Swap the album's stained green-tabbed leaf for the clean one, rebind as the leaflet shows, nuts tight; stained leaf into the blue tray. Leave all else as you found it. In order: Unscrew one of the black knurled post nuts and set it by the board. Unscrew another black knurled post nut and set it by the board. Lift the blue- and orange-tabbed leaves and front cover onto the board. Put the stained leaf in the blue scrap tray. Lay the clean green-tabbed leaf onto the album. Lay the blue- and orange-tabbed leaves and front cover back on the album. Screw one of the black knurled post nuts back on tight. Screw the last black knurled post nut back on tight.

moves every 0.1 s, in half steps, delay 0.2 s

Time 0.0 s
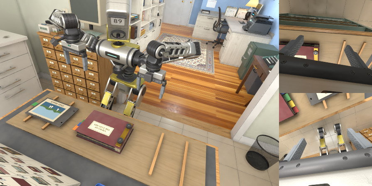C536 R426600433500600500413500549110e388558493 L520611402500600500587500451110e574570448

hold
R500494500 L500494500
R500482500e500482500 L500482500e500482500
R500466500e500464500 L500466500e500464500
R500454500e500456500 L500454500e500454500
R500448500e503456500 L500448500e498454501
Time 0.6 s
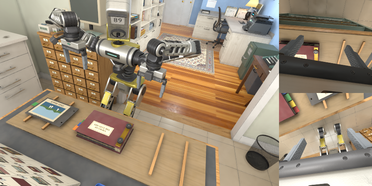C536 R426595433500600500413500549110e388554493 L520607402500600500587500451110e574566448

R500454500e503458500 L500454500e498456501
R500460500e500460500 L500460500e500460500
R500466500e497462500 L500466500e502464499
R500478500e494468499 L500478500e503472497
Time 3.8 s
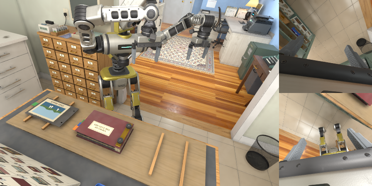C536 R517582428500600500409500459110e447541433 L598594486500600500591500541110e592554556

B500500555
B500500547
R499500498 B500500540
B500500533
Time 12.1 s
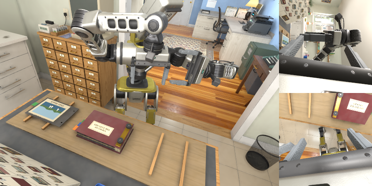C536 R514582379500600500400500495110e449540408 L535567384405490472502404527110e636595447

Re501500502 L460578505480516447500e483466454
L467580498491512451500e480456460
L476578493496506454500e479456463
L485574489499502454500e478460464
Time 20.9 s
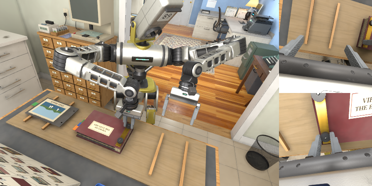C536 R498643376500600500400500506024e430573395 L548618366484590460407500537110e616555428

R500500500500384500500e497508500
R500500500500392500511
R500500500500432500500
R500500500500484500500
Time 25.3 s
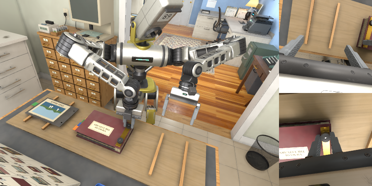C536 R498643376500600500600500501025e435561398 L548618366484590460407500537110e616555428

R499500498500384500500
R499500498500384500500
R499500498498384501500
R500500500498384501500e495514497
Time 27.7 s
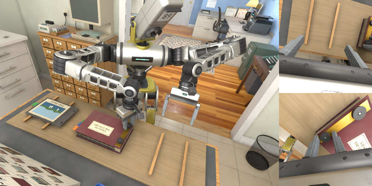C536 R498643375500600500414500448035e430575395 L548618366484590460407500537110e616555428

R500500500500616500500e504486502
R500500500499616498500
R500500500499616498500
R500500500500616500500e507484502
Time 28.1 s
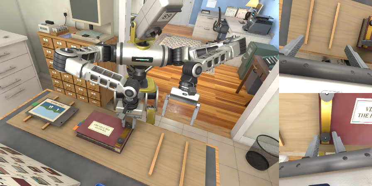C536 R498643375500600500405500532035e430572396 L548618366484590460407500537110e616555428

R500500500500616500500
R500500500500616500500
R500500500500616500500e505484503
R500500500500618500500
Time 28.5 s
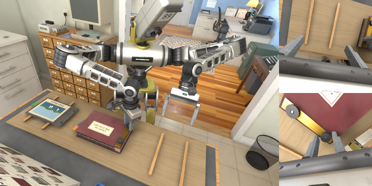C536 R498643375500600500464500593035e431569396 L548618366484590460407500537110e616555428

R500498500500618500500
R500500500499616498500e507480505
R500500500499616498500
R500500500500616500500
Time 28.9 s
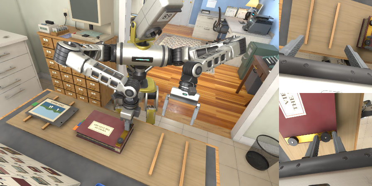C536 R498643375500600500550500587035e433565397 L548618366484590460407500537110e616555428

R500500500500616500500e512478505
R500500500500616500500
R501500502500616500500
R500500500500616500500
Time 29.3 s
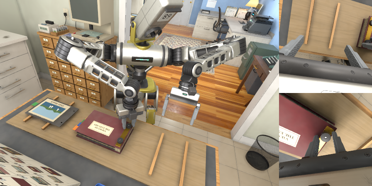C536 R498643375500600500598500517035e435561398 L548618366484590460407500537110e616555428

R498500501500616500500e515474509
R500498500500616500500
R500500500500614500500
R500500500500616500500
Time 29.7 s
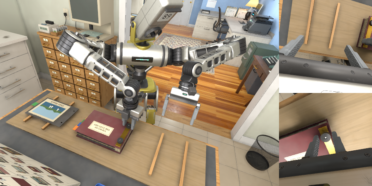C536 R498643376500600500576500435035e438556400 L548618366484590460407500537110e616555428

R500500500500616500500e524468514
R500500500500608500500
R500500500500568500500
R500500500
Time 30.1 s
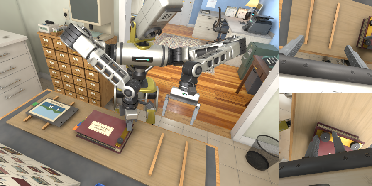C536 R498643376500600500502500400035e443550402 L548618366484590460407500537110e616555428

hold
hold
R500500500500452500465
R500500500500402500500
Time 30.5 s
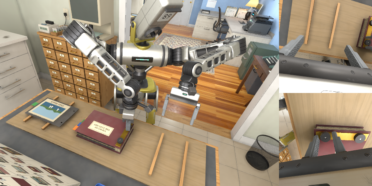C536 R498643376500600500491500400035e443549403 L548618366484590460407500537110e616555428

R500500500500384500500
R500500500500384500500
R500500500500384500500
R500500500500384500500
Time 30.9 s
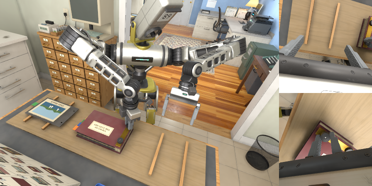C536 R498643375500600500565500424024e439555400 L548618366484590460407500537110e616555428

R500500500500384500500
R500500500500384500500e488520495
R500500500500384500500
R500500500500384500500
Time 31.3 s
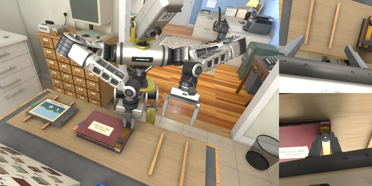C536 R498643375500600500600500501024e435560398 L548618366484590460407500537110e616555428

R500500500500384500500
R500500500500384500500e492514496
R500500500500384500500
R500500500500384500500
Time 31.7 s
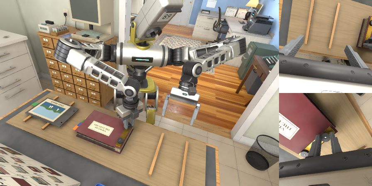C536 R498643375500600500563500578024e433565397 L548618366484590460407500537110e616555428

R499500498500384500500
R499500498500384500500
R499500498500384500500e496512498
R499500498498384501500
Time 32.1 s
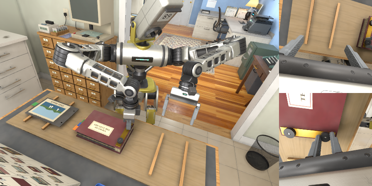C536 R498642376500600500481500598024e431569396 L548618366484590460407500537110e616555428

R499500498498384501500
R499500498500384500500
R499500498500384500500e496510498
R499500498500384500500
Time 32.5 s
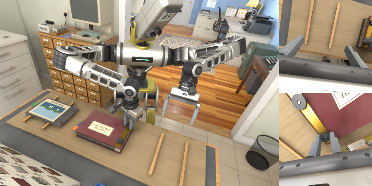C536 R498642376500600500412500548024e430573396 L548618366484590460407500537110e616555428

R499500498498384501500
R499500498498384501500
R500500500500384500500e499508498
R500500500500392500511
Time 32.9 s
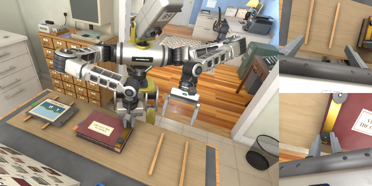C536 R498642376500600500407500463024e429575395 L548618366484590460407500537110e616555428

R500500500500432500500
R500500500500474500500
hold
R500500500500508500500
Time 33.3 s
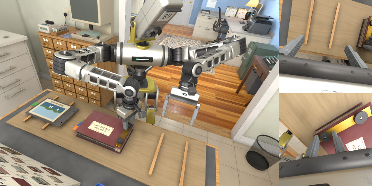C536 R498642375500600500438500422035e429576395 L548618366484590460407500537110e616555428

R500500500500550500500
R500500500500594500500e504488502
R501500502500612500500
R500500500500616500500
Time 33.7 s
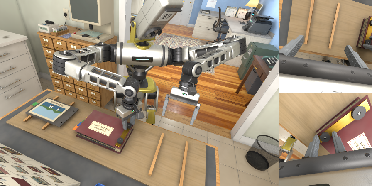C536 R498642375500600500414500449035e429575395 L548618366484590460407500537110e616555428

R500500500500616500500e504486502
R500500500500616500500
R500500500500616500500
R500500500500616500500e504486502
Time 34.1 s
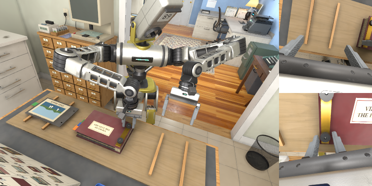C536 R498642375500600500406500533035e430573396 L548618366484590460407500537110e616555428

R500500500499616498500
R500500500499616498500e505482503
R500500500500616500500
R500500500500616500500
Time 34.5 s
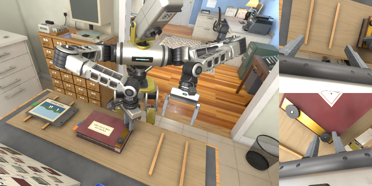C536 R498643376500600499465500594035e431569396 L548618366484590460407500537110e616555428

R500500500500616500500e508482504
R500500500500616500500
R502498499499616498500
R500500500500616500500e507482505
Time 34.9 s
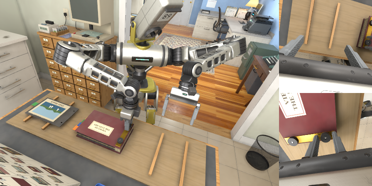C536 R498642375499600500549500587035e433566397 L548618366484590460407500537110e616555428

R500500500500616500500
R500500500500616500500e511476507
R500500500500616500500
R500500500500616500500
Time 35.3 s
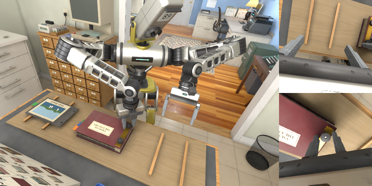C536 R498642375500600500598500518035e435561398 L548618366484590460407500537110e616555428

R500500500500616500500
R500500500500616500500e516472510
R498500501500616500500
R500498500500616500500
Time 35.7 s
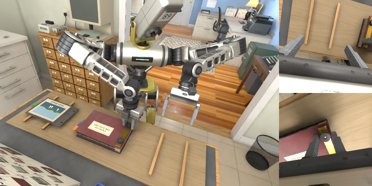C536 R498643375500600500576500436035e438556400 L548618366484590460407500537110e616555428

R500500500500616500500
R500500500500608500500
R501500502500568500500
hold
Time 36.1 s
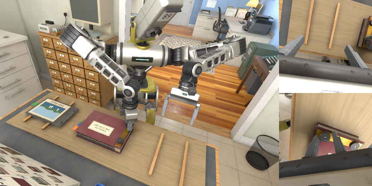C536 R498643375500600500502500400035e442551402 L548618366484590460407500537110e616555428

R500500500
hold
R500500500500492500465
R500500500500452500500
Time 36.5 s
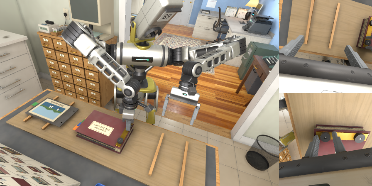C536 R498642375500600500491500400035e442550402 L548618366484590460407500537110e616555428

R500500500500408500500
R500500500500388500500
R500500500500384500500
R500500500500384500500e484522493
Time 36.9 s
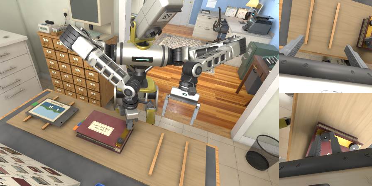C536 R498642376500600500546500411024e439554401 L548618366484590460407500537110e616555428

R500500500500384500500
R500500500500384500500
R500500500500384500500
R500500500500384500500
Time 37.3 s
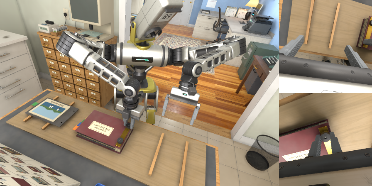C536 R498642376500600500598500479024e436560399 L548618366484590460407500537110e616555428

R500500500500384500500e491518495
R500500500500382500500
R500500500500384500500
R499500498500384500500
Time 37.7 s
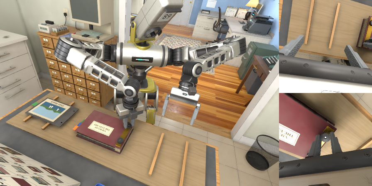C536 R498642376500600500578500562024e433564397 L548618366484590460407500537110e616555428

R500500500500384500500e495514497
R500500500500384500500
R500500500500384500500
R499500498500384500500
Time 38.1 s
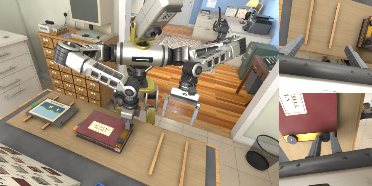C536 R498642376500600500503500600024e432568396 L548618366484590460407500537110e616555428

R499500498500384500500e496510498
R499500498500384500500
R500500500500384500500
R500500500500384500500
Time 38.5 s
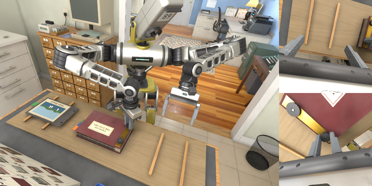C536 R498642376500600500425500566024e430571396 L548618366484590460407500537110e616555428

R500500500500382500500e494510499
R500500500500382500500
R500500500500384500500
R500500500500384500500e499508498
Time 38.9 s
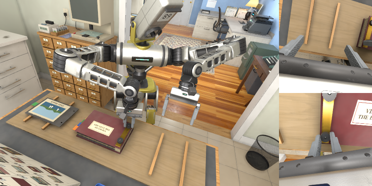C536 R498642376500600500401500484024e430574395 L548618366484590460407500537110e616555428

R500500500500392500511
R500500500500432500500
hold
hold
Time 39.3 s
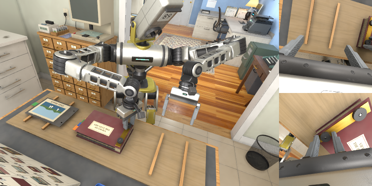C536 R498642375500600500437500423035e429576395 L548618366484590460407500537110e616555428

R500500500500508500500
R500500500500548500500
R500500500500592500500
R500500500500612500500e504486502
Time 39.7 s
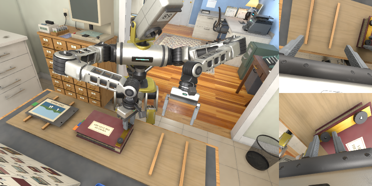C536 R498642375500600500427500432035e429576395 L548618366484590460407500537110e616555428

R500500500500616500500
R500500500500616500500
R498500501500616500500e503484503
R500500500499616498500
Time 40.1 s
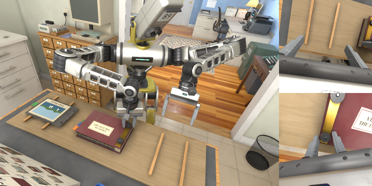C536 R498642375500600500401500511035e430574395 L548618366484590460407500537110e616555428

R500500500499616498500
R500500500500616500500
R500500500500616500500e505482503
R500500500500616500500
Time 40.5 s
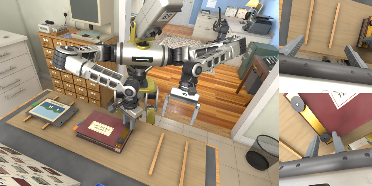C536 R498642376500600500445500584035e430571396 L548618366484590460407500537110e616555428

R500500500500616500500
R502498499500618500500e508480504
R500500500500616500500
R500500500499616498500
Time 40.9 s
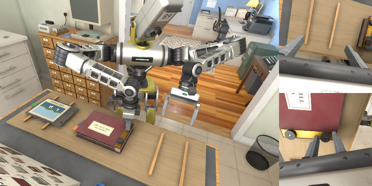C536 R498642375499600500530500596035e432567397 L548618366484590460407500537110e616555428

R498500501500616500500
R500498500500616500500e511476507
R500500500500616500500
R500500500500616500500
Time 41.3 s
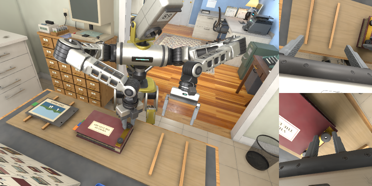C536 R498642375500600500592500539035e434563398 L548618366484590460407500537110e616555428

R500500500500616500500
R502500499500616500500e515474509
R500500500500616500500
R500500500500616500500
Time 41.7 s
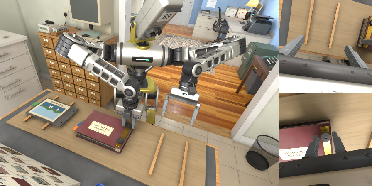C536 R498642375500600500589500454035e436558399 L548618366484590460407500537110e616555428

R500500500500616500500
R500500500500616500500
R500500500500608500500
R500500500500568500500
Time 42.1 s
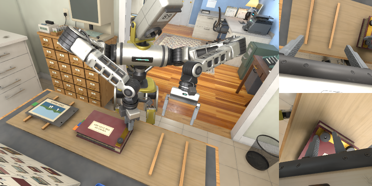C536 R498642375500600500521500402035e440553401 L548618366484590460407500537110e616555428

hold
hold
hold
R500500500500452500465
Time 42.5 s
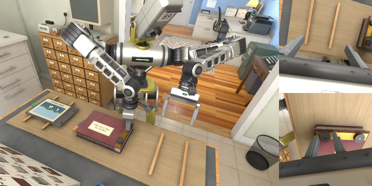C536 R498642375500600500491500400035e442551402 L548618366484590460407500537110e616555428

R498500501500402500500e485518491
R500500500500384500500
R500500500500384500500
R500500500500384500500
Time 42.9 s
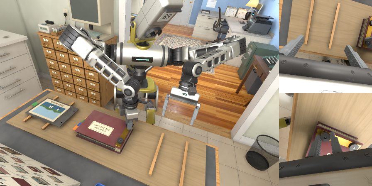C536 R498642375500600500547500412025e439554401 L548618366484590460407500537110e616555428

R500500500500384500500
R498500501500384500500
R498500501500384500500
R498500501500384500500e491516495
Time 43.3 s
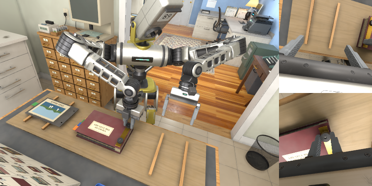C536 R498642375500600500598500479025e435560398 L548618366484590460407500537110e616555428

R498500501500384500500
R498500501500384500500
R498500501500384500500
R498500501500384500500
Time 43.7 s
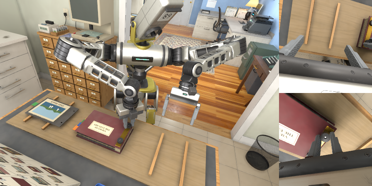C536 R498642375500600500578500562025e433564397 L548618366484590460407500537110e616555428

R498500501500384500500e493514498
R498500501500384500500
R498500501500384500500
R498500501500384500500
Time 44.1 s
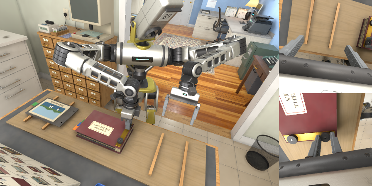C536 R498642376500600500503500600025e431568396 L548618366484590460407500537110e616555428

R497500500500384500500e496510498
R497500500500384500500
R500500500500384500500
R500500500498384501500
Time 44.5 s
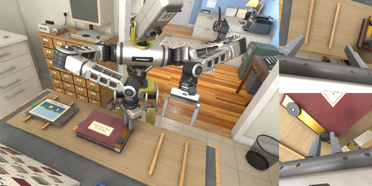C536 R498642376500600500425500566025e430572396 L548618366484590460407500537110e616555428

R500500500500384500500
R500500500500384500500e499510498
R500500500500384500500
R500498500500384500500
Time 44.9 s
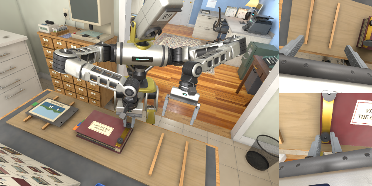C536 R498642376500600500401500485025e429575395 L548618366484590460407500537110e616555428

R500496500500392500500e502504499
R500488500498432501500
R500480500
R500484500
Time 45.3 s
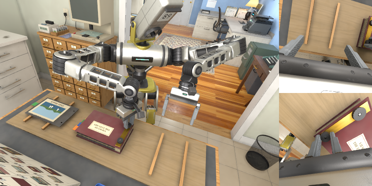C536 R498641376500600500436500423025e429576395 L548618366484590460407500537110e616555428

hold
hold
hold
R507500489502518499500
R515500477502540499500
